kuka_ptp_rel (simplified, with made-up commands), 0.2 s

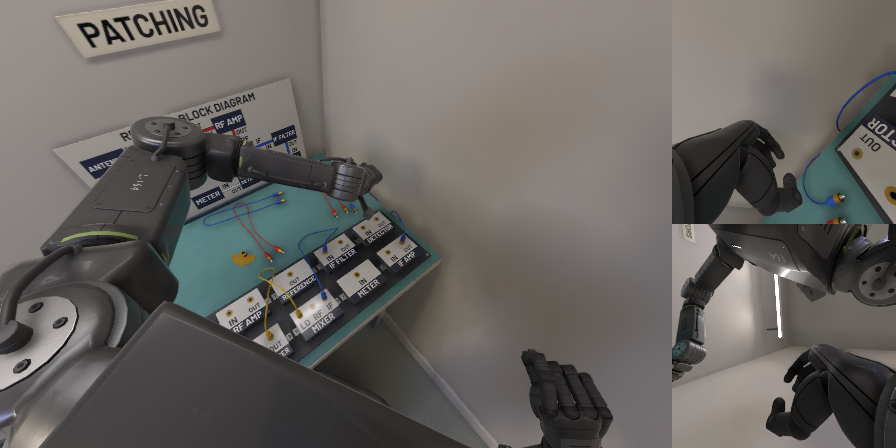R joints -50 11 17 135 158 -60 -154, 277 -187 1086, 91 42 8, -24 35 91, 12, tips 14 22 90, 14 57 91, 5 36 63, -8 34 55, -18 33 50. L joints 82 41 -104 104 24 -56 60, 594 135 966, 32 22 -92, -87 44 -20, 12, tips 15 -22 90, 14 -57 92, 5 -36 62, -8 -34 56, -18 -32 50. Torso joints 788. Base. Head 22 53. Camera 120 29 1449, 55 23 -80, 38 -92 0

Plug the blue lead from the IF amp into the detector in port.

R: PTP_REL {A1 0.07, A2 0.03, A3 0.01, A4 -0.06, A5 0.01, A6 0.03, A7 0.03}
L: PTP_REL {A1 0.16, A2 -4.09, A3 -0.76, A4 -15.44, A5 26.12, A6 5.29, A7 -13.43}
